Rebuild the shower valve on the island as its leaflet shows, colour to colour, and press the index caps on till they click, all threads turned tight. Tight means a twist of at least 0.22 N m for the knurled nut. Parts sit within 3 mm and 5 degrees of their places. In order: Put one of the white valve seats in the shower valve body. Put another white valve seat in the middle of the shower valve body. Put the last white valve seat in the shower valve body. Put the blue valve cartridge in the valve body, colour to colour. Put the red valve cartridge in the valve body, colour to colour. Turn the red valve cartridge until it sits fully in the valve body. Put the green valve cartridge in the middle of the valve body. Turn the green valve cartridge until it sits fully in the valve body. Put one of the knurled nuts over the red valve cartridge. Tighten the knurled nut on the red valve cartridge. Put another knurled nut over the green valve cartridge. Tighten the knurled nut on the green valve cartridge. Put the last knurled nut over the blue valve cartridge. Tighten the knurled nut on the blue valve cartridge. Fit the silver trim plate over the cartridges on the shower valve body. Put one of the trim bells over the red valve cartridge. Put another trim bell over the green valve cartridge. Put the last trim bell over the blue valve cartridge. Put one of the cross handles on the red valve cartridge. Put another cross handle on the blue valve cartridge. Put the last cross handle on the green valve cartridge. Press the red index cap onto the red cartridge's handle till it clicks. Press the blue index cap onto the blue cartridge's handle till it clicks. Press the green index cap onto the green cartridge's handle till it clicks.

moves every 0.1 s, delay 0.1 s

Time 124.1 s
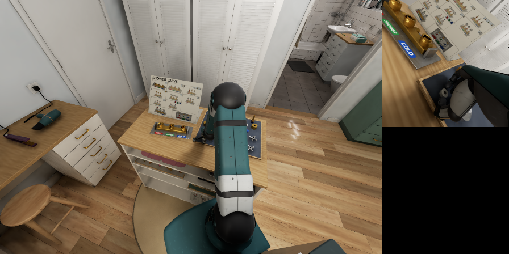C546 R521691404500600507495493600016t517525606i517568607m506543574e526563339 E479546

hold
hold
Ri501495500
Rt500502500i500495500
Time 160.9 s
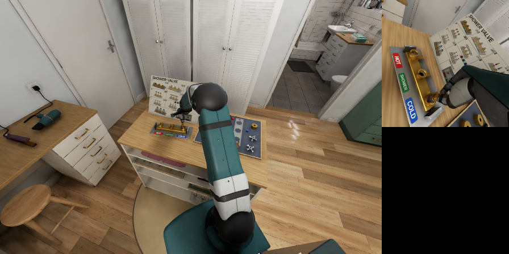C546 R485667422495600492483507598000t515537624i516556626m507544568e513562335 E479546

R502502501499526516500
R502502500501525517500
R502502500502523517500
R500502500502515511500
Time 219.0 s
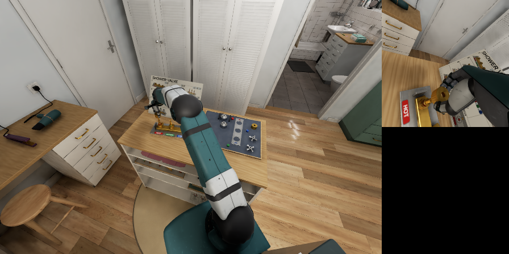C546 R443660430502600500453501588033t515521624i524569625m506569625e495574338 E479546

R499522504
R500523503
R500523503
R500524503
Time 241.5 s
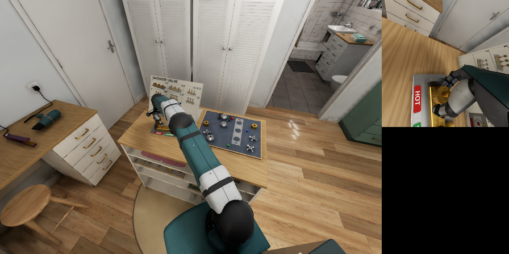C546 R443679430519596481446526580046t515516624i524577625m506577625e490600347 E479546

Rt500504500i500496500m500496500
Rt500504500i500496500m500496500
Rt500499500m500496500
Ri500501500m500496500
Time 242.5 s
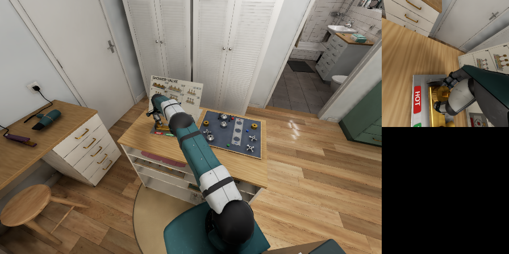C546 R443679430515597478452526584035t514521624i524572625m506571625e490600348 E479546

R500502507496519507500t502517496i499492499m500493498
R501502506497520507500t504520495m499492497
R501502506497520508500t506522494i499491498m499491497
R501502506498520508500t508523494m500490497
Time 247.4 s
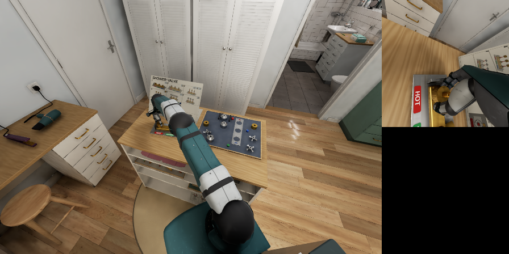C546 R443679430519596482445526580037t515519625i524572626m506571625e490600347 E479546

Rt500501499i500497499m500501500
Rt501510498i499493498m500497498
Rt501519496i499489497m500493497
R498501505499501500500t502522495i498488497m500491497
R498501505498508503500i498488497
R499501506497515505500t502521495i498487497
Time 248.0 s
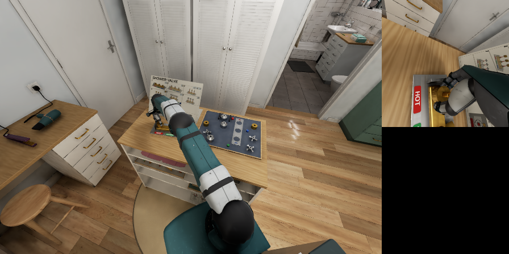C546 R443679430517597480449526582034t514521624i524570625m506570624e490600347 E479546

R500501506496519506500t503523494m500491497
R500501506496520507500t505524494m499490497
R501501506497520508500t508524494
R502501506498520508500t510524494
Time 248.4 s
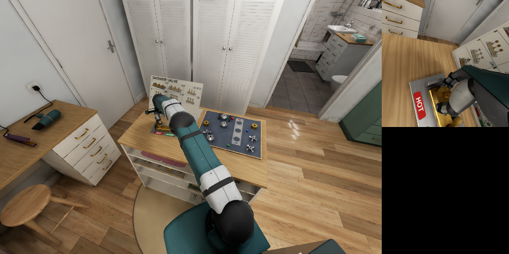C546 R443679430500596473472526592033t508521624i524569625m506571624e491598347 E479546

R503502505498520508500t513524494
R502502504498520508500
R502502504498520509500t515524494
R502502504499520510500
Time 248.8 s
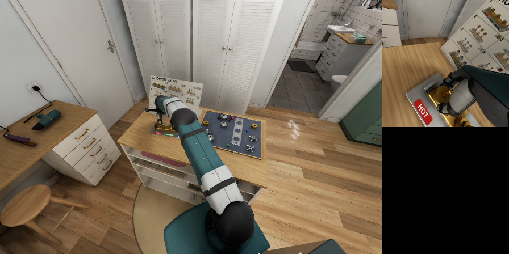C546 R443679430482595474494526596032t506523623i524568625m506570625e493592346 E479546

R501503503500520510500t519523494i498489497
R501503503501518510500
R501503503500512507500
hold
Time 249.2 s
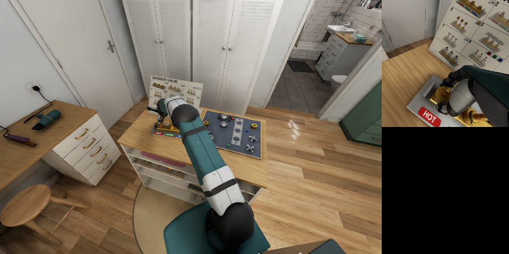C546 R443679430461591483516525595033t515522624i524568625m506572625e494587345 E479546

R502503504m499487496
R501502504499501500500
Rt505520495i498492498m500490497
Rt502508499i499497500m500496500
R500503503t500499500i500501500m500501500
Rt500497500i500503500m500503500
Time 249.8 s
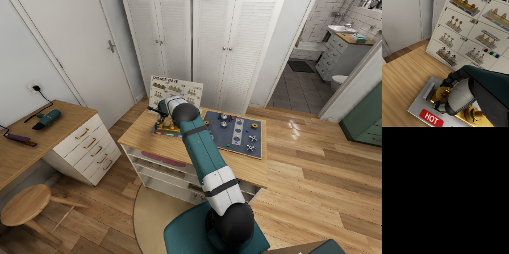C546 R443679430461590483517525595037t517519625i524568625m506572624e494587345 E479546

R500501503t500496500i500505500m500505500
R500491503t499492500i500513500m500511501
R500478503t498493500m500507501
R504463504t498497500i500507500
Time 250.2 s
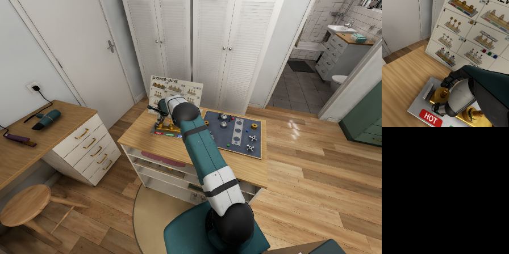C546 R444672430461590483518526595054t516512625i524580625m506581625e495584344 E479546

R510453505501499499500
R526458506502497497500
R543472507504496495500
R554489509505495494500
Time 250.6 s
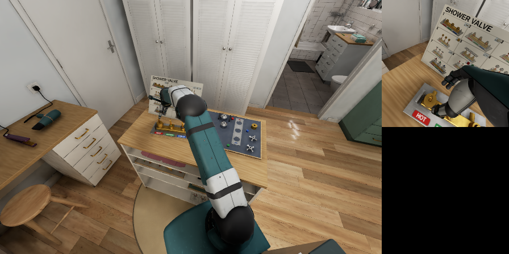C546 R458656432466593486515520597054t515512625i524581626m506581625e502572340 E479546

R559502509505495493500
R560507508505495492500
R560508509505495491500
R560508509504495491500
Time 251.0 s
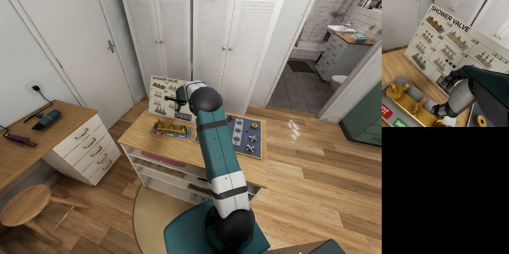C546 R485658435478597492509511599054t515512625i524581626m506581625e512567339 E479546

R560508508504496491500
R559508508504496491500
R559508508504496490500
R557511508504496490500
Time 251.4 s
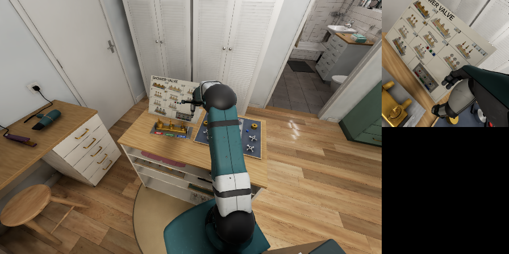C546 R509661438490599496504504600054t515512625i524581626m506581625e522565340 E479546

R552514508503497491500
R537519506502498493500
R520521504501499496500
R507515503
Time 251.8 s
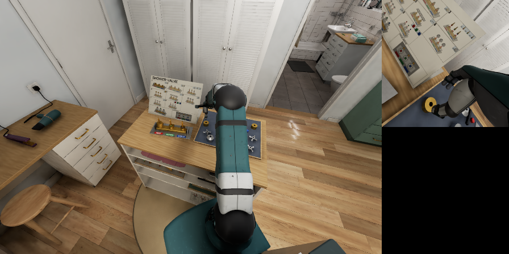C546 R528669440500600499500501600054t515512625i524581626m506581625e529568343 E479546

R500507503500500499500
hold
hold
R495501502
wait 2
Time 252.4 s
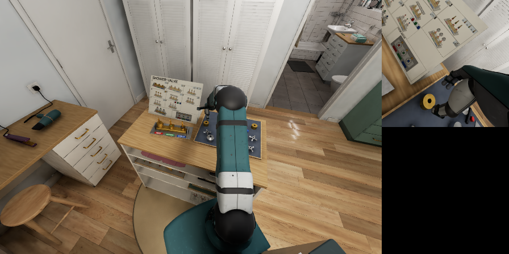C546 R528669440500600500500500600054t515512625i524581626m506581625e530569343 E479546

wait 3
R494501501
R493501500
hold
R494502501
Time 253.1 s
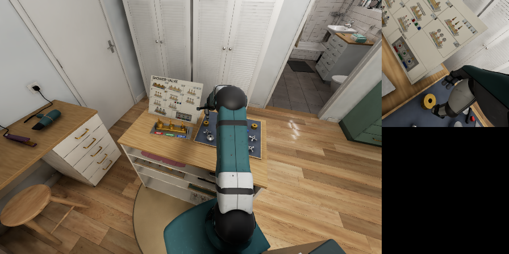C546 R528669439500600500500500600054t515512625i524581626m506581625e529569343 E479546

hold
hold
R495512503
R495524503
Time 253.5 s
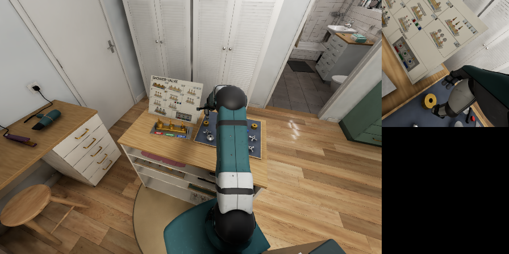C546 R528671439500600500500500600054t515512625i524581626m506581625e529569344 E479546

R496532503
R496533502
R495527502
R495520502
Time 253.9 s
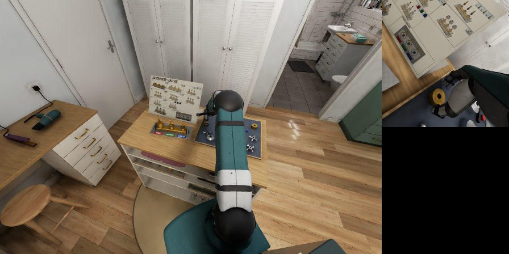C546 R528684439500600499500501600054t515512625i524581626m506581625e529576348 E479546

R495512502
hold
hold
hold
Rt500507500i500495500m500495500
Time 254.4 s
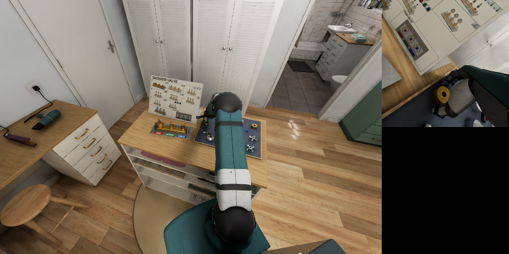C546 R528686439500600500500500600054t515513625i524581626m506581625e529578349 E479546

hold
Ri500495500m500495500
Rt500504500i500494500m500495500
Rt500504500i500494500m500495500
